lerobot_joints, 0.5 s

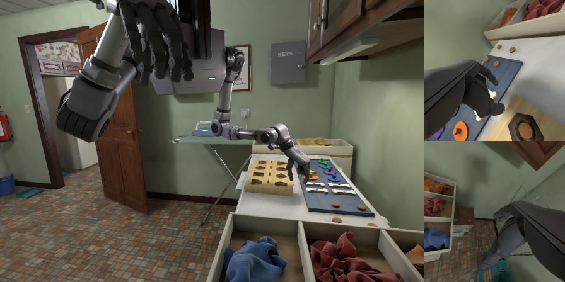R joints 36 42 127 48 -115 26, 486 -387 488, 0 0 -100, 100 0 0, 96, tips 15 -12 123, 26 105 124, 5 106 125, -16 106 122, -40 102 103. L joints -22 1 115 -4 -55 8, 362 285 73, 2 0 -100, -99 -11 -2, 28, tips 15 -16 124, 23 -76 126, 5 -43 74, -11 -40 65, -27 -38 59. Torso joints 792. Base. Camera 797 -548 460, -75 62 -22, 64 76 -5
{"right_j1.pos": 35.7, "right_j2.pos": 41.9, "right_j3.pos": 126.9, "right_j4.pos": 47.5, "right_j5.pos": -115.3, "right_j6.pos": 26.2, "right_grip.pos": 100, "right_thumb_x.pos": 15.0, "right_thumb_y.pos": -12.1, "right_thumb_z.pos": 123.1, "right_index_x.pos": 25.9, "right_index_y.pos": 105.4, "right_index_z.pos": 124.4, "right_middle_x.pos": 5.0, "right_middle_y.pos": 106.3, "right_middle_z.pos": 125.3, "right_ring_x.pos": -16.1, "right_ring_y.pos": 106.2, "right_ring_z.pos": 121.7, "right_little_x.pos": -39.7, "right_little_y.pos": 102.0, "right_little_z.pos": 103.2, "left_j1.pos": -21.6, "left_j2.pos": 0.7, "left_j3.pos": 114.7, "left_j4.pos": -4.3, "left_j5.pos": -55.0, "left_j6.pos": 8.1, "left_grip.pos": 29, "left_thumb_x.pos": 14.6, "left_thumb_y.pos": -16.5, "left_thumb_z.pos": 124.4, "left_index_x.pos": 23.1, "left_index_y.pos": -76.1, "left_index_z.pos": 125.6, "left_middle_x.pos": 5.0, "left_middle_y.pos": -43.1, "left_middle_z.pos": 73.9, "left_ring_x.pos": -11.3, "left_ring_y.pos": -39.8, "left_ring_z.pos": 65.5, "left_little_x.pos": -27.1, "left_little_y.pos": -37.9, "left_little_z.pos": 59.3, "t1.pos": 791.9, "forward.pos": 0.0, "left.pos": 0.0, "turn_left.pos": 0.0}

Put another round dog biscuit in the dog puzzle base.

{"right_j1.pos": 35.7, "right_j2.pos": 42.0, "right_j3.pos": 126.9, "right_j4.pos": 47.8, "right_j5.pos": -115.3, "right_j6.pos": 26.4, "right_grip.pos": 100, "right_thumb_x.pos": 15.0, "right_thumb_y.pos": -12.0, "right_thumb_z.pos": 123.1, "right_index_x.pos": 25.9, "right_index_y.pos": 105.4, "right_index_z.pos": 124.4, "right_middle_x.pos": 5.0, "right_middle_y.pos": 106.3, "right_middle_z.pos": 125.3, "right_ring_x.pos": -16.1, "right_ring_y.pos": 106.2, "right_ring_z.pos": 121.8, "right_little_x.pos": -39.7, "right_little_y.pos": 102.0, "right_little_z.pos": 103.2, "left_j1.pos": 1.9, "left_j2.pos": -2.5, "left_j3.pos": 90.1, "left_j4.pos": -13.3, "left_j5.pos": -54.8, "left_j6.pos": 17.2, "left_grip.pos": 30, "left_thumb_x.pos": 14.7, "left_thumb_y.pos": -16.2, "left_thumb_z.pos": 124.4, "left_index_x.pos": 23.2, "left_index_y.pos": -76.1, "left_index_z.pos": 125.6, "left_middle_x.pos": 5.0, "left_middle_y.pos": -43.2, "left_middle_z.pos": 73.8, "left_ring_x.pos": -11.4, "left_ring_y.pos": -39.8, "left_ring_z.pos": 66.0, "left_little_x.pos": -27.2, "left_little_y.pos": -37.8, "left_little_z.pos": 59.1, "t1.pos": 791.9, "forward.pos": -0.1, "left.pos": 0.1, "turn_left.pos": 0.0}
